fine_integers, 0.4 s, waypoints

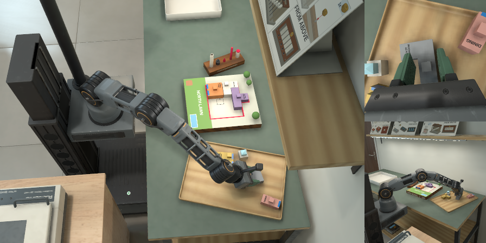R 659 -365 56, 70 12 -70, 17 -98 0, 42. Base. Camera 378 -943 1485, 1 51 -86, 100 -6 -2
65886,-36455,5648,-28254,-2446,-11832,4225,0,0,0

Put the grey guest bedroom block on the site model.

65890,-36452,5585,-28258,-2448,-11828,0,-1,0,1
